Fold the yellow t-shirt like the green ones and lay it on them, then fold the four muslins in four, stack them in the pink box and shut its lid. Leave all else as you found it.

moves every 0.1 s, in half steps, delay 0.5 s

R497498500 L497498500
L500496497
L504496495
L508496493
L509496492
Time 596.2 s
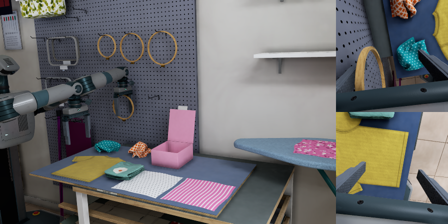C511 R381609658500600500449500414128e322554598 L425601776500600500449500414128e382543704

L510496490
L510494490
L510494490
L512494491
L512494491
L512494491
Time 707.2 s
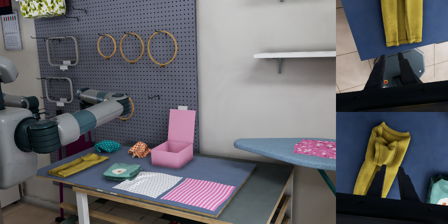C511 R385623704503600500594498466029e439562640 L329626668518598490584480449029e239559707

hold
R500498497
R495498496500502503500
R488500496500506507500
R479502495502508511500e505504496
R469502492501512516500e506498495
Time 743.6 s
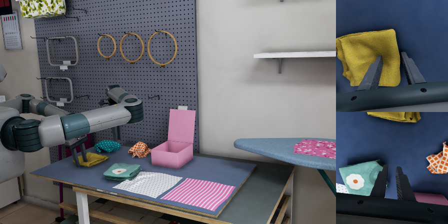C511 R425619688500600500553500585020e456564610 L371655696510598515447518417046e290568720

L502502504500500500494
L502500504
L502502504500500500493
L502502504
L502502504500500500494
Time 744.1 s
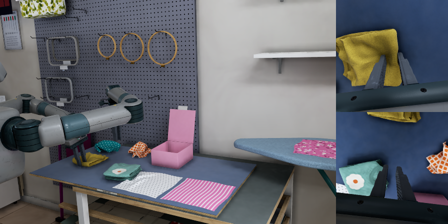C511 R425619688500600500553500585020e456564610 L371655697509598516447518417029e290568720

L504502505
L504502505500500500494
L504502508500500500494
L504502508
hold
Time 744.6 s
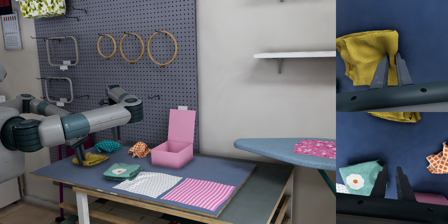C511 R425619688500600500553500585020e456564610 L372655698510598516447519417017e290568720

hold
hold
hold
hold
hold
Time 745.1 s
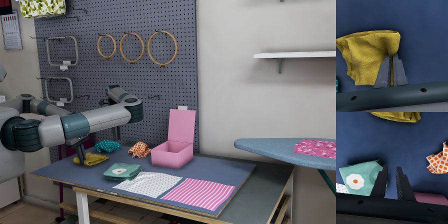C511 R425619688500600500553500585020e456564610 L373655699510598516447519417006e290568720

hold
L499492502
L499484502501500498500
L499474504502500497500
L500468503504500498500
L502462504505502496500
L504458505505502496500
L502456507
L503454510504500498500
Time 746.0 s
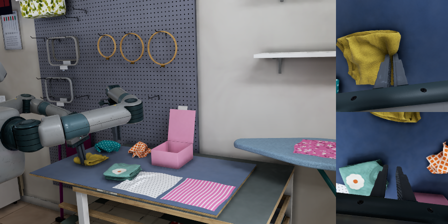C511 R425619688500600500553500585020e456564610 L373654700510598516447519417006e290567720

L504454511500500500500
L508454513
L510452517496500502500
L510450520496500502500
L513450522495500504500
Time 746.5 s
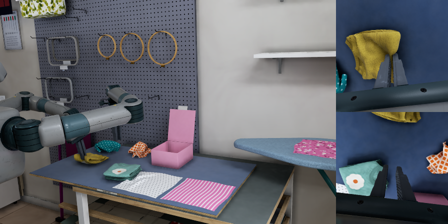C511 R425619688500600500553500585020e456564610 L374647701512598519447522418006e289563720

L515452523495500504500
L517452525495500504500e510478493
L517452527495500504500e513480492
L519452529495500504500e517478490
L520454530492500504500
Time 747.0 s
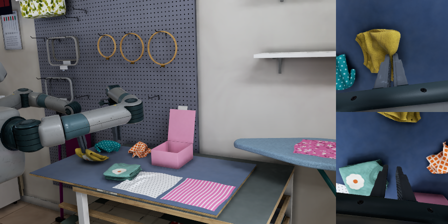C511 R425619688500600500553500585020e456564610 L375638704511598518447521418006e289559719

L521456533491500506500
L521456535491500506500
L521456533491500506500
L519456531491500506500
L517456527492502504500
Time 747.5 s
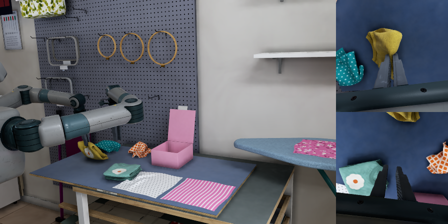C511 R425619688500600500553500585020e456564610 L379630709509599514446517417006e290554718

L513458522492504504500
L511458518495508504500
L508458516495514504500
L505458514496516502500
L504458511496518502500
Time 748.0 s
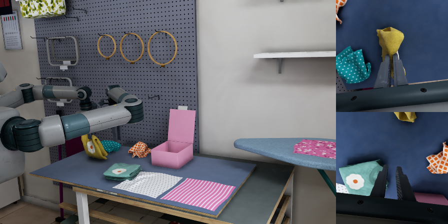C511 R425619688500600500553500585020e456564610 L383621715505600508446509417006e295552716

L504460508498518503500
L502462507498518503500
L502464507499516502500
L501466506499514502500
L500468503497512500500e517488490
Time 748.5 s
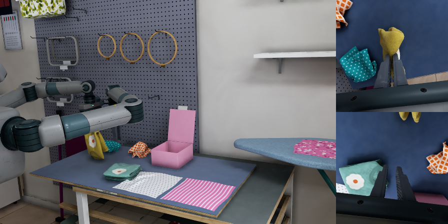C511 R425619688500600500553500585020e456564610 L386614719502600503441504420006e299550714

L497472500499512502500e514488491
L498480499499508502500e509490492
hold
hold
hold
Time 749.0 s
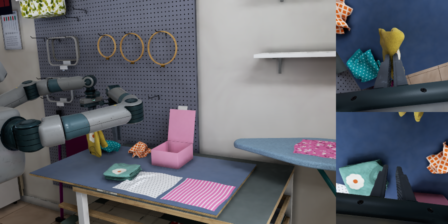C511 R425619688500600500553500585020e456564610 L387607721501600501432501427006e302548712

hold
hold
hold
hold
hold
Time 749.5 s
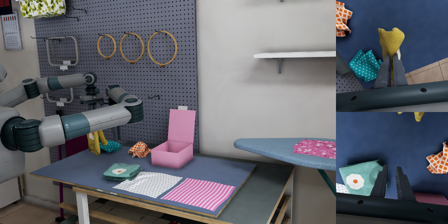C511 R425619688500600500553500585020e456564610 L387603721500600500428500430006e303545711

hold
hold
hold
hold
hold
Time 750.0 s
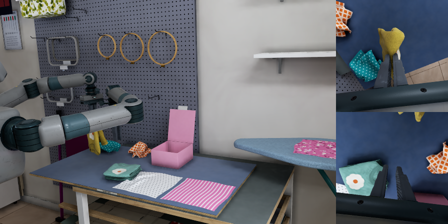C511 R425619688500600500553500585020e456564610 L387603721500600500428500430006e303545711

hold
hold
hold
hold
hold
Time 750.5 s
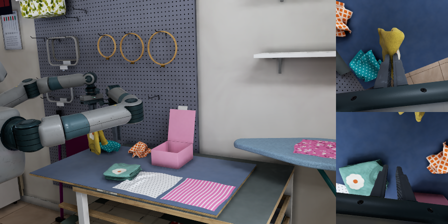C511 R425619688500600500553500585020e456564610 L387603721500600500428500430006e303545711

hold
hold
B500496500
B500486500
B500474500
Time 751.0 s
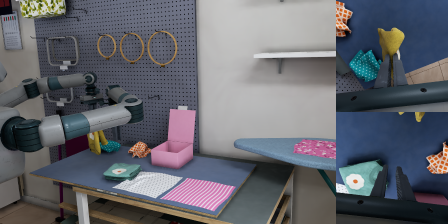C511 R425619688500600500553500585020e456564610 L387603721500600500428500430006e303545711

B499463500
B499453499
B499445499
B499439500
B499435500
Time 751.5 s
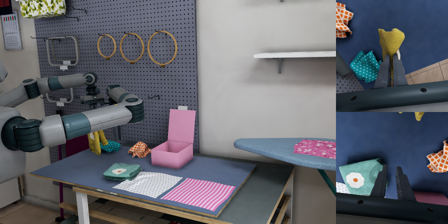C511 R428619687501600499553500585020e458564609 L389603720500600500428500430006e305545710

B499433500
B499432499
B499434499
B499438500
B499444500
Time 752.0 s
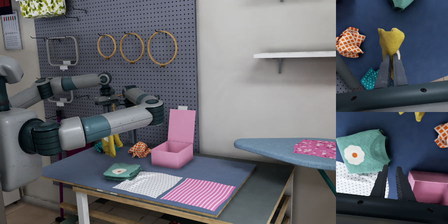C511 R452619672500600500553500585020e480563596 L414603705500600500428500430006e327545697

R494496501500500500500 B499452500
B500461499
L494498501498500499500 B500472499
B500483500
hold
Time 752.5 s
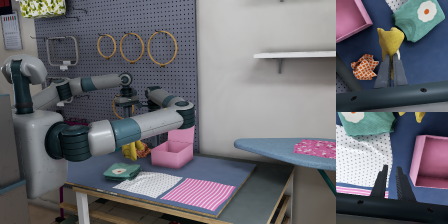C511 R483619654500600500553500585020e510564578 L444603687500600500428500430006e357545679

hold
hold
hold
hold
hold
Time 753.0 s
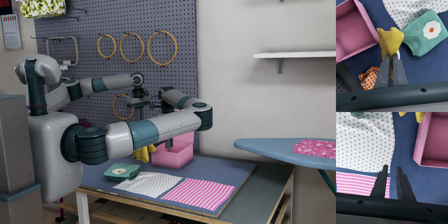C511 R497619646500600500553500585020e527563568 L458603680500600500428500430006e373545670

hold
hold
hold
hold
hold
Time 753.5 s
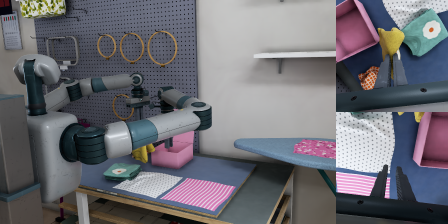C511 R496619646500600500553500585020e527564568 L458603680500600499428500430006e373545670

hold
hold
hold
hold
hold
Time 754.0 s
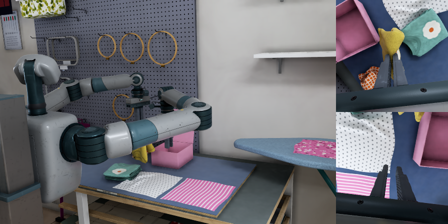C511 R496619646500600500553500585020e527564568 L458603680500600499428500430006e373545670

hold
hold
hold
hold
hold
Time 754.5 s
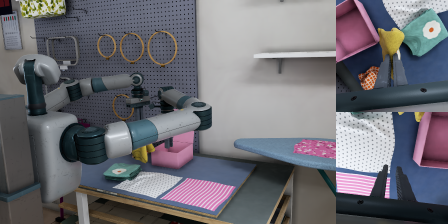C511 R496619646500600500553500585020e527564568 L458603680500600499428500430006e373545670

hold
hold
hold
hold
hold
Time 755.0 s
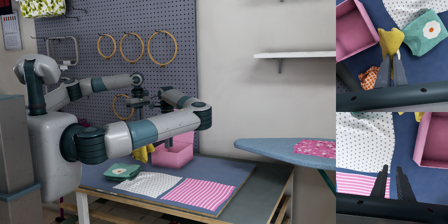C511 R496619646500600500553500585020e527564568 L458603680500600499428500430006e373545670

hold
hold
hold
hold
hold
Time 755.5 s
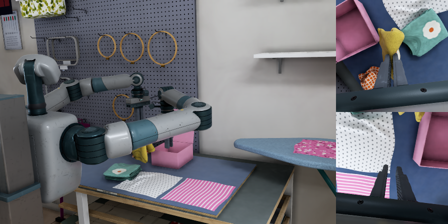C511 R496619646500600500553500585020e527564568 L458603680500600499428500430006e373545670

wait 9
Le505484494
Le504468488
Le503456482
L497498498e504454481
L496498499500502500500e504458481
L494498501500506500500e501476488
L490498503500512500500e496498499
L488498503500518500500
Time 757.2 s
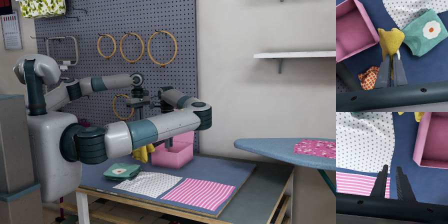C511 R496619646500600500553500585020e527563568 L458603680500600499428500431006e373543669

L484498505500522500500
L481498506500524500490
L481496506500526500500
L481496506500528500500
L481498506500530500500
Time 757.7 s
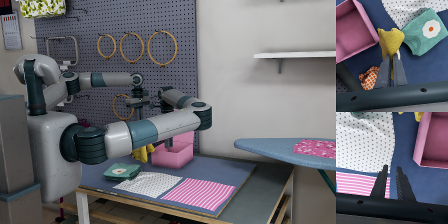C511 R496619646500600500553500585020e527564568 L457603680500600500426500432006e373536666

L479498505500532500500
L478498506500534500500
L478498506500534500500
L478498506500536500500e487504508
L478498506500536500500
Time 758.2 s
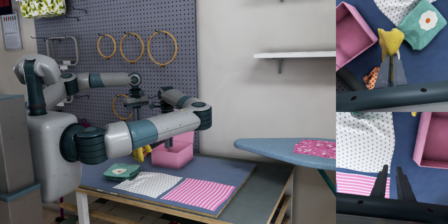C511 R496619646500600500553500585020e527564568 L454603681500600500417500445005e370537668

L478498506500538500500
L479498505500538500500
L479498505500540500500
L479498505500542500500
L479498505500542500500
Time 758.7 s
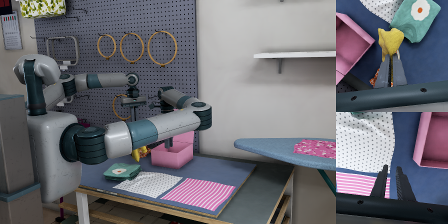C511 R496619646500600500553500585020e527564568 L451603682500600500407500464005e367538670

L482498504500542500500e488510506
L483498503500542500500e489506504
L484498501500544500500e489506504
L484498501500544500500e491508506
L484498501500544500500e491510506
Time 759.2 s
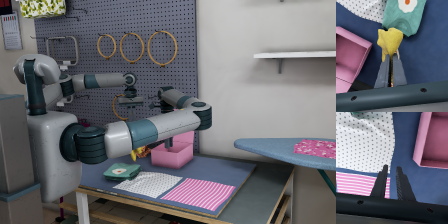C511 R496619646500600500553500585020e527563568 L447603684500600500401499489005e363539672

L487498501500544500500e494512505
L488498499500544500500e494512505
L492498497500544500500e495510504
L494498495501544498500
L494498495503544500500
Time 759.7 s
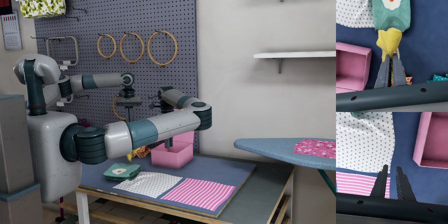C511 R496619646500600500553500585020e527564568 L444603684500600500402500518005e360540673

L495498496504544501500
L494498498506544502500
L495498496506544502500
L495500496506544502500
L495500496506544502500e500500500
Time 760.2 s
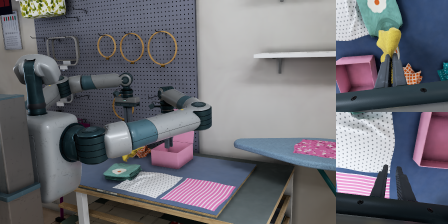C511 R496619646500600500553500585020e527563568 L443603684500600500411500546004e358541674

L495500496506542502500
L495500496509542502500
L495500496509540502500
L496500495506540502500
L496500495506538502500
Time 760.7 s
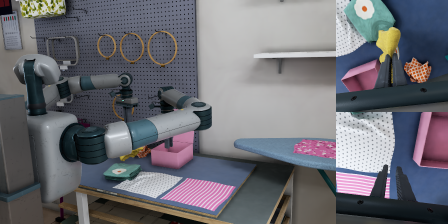C511 R496619646500600500553500585020e527564568 L442603684499600504428497570004e358542675

L498500496506538502500
L498500496506536502500
L498500496506536502500
L498500496504534501500
L498500496504534501500e497500500
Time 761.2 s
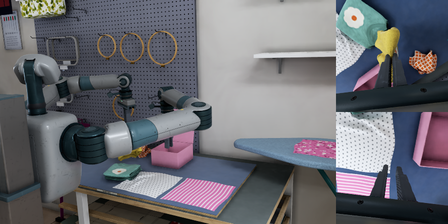C511 R496619646500600500553500585020e527563568 L442604683500600509450492586004e357541675

L499500494504532501500
L499500494504530501500
L499500494504528501500
L498500496504526501500
L499502494504526501500e501518506
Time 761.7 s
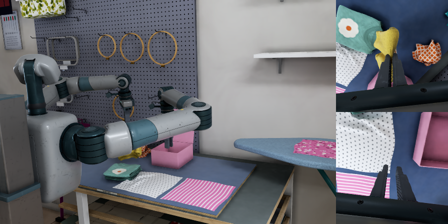C511 R496619646500600500553500585020e527563568 L441604683501599512473488595004e356542675

L502502491504524501500e510570517
L498500493504518501500e518612523
Le517610520
hold
L494498501
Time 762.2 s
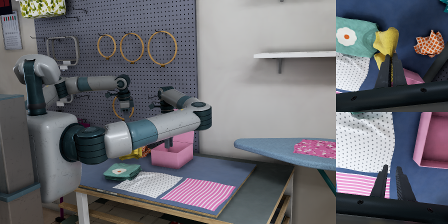C511 R496619646500600500553500585020e527564568 L442605682503599515492485599004e355542676

hold
hold
hold
hold
R498498499
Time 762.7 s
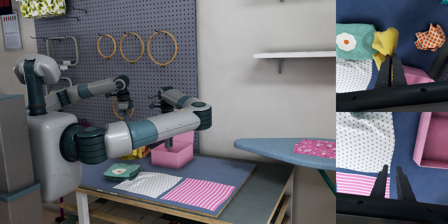C511 R496619646500600500553500585020e527563568 L442605682504599516503483599004e356557679

hold
hold
hold
hold
hold
